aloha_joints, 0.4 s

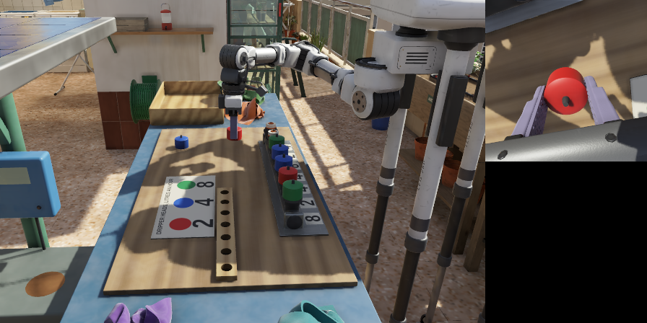R joints 66 98 -77 121 -77 97 -125, 640 -32 108, 0 -1 -100, -3 100 -1, 45. Torso joints 581. Base. Camera 576 1125 548, 3 -91 -42, -100 -3 0
[1.152, 1.712, -1.342, 2.116, -1.336, 1.693, -2.173, 0.40, 0.581, 0.000, 0.000, 0.000]

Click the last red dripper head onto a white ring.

[1.398, 1.760, -1.197, 2.371, -1.169, 1.683, -2.134, 0.32, 0.582, 0.000, 0.000, 0.000]
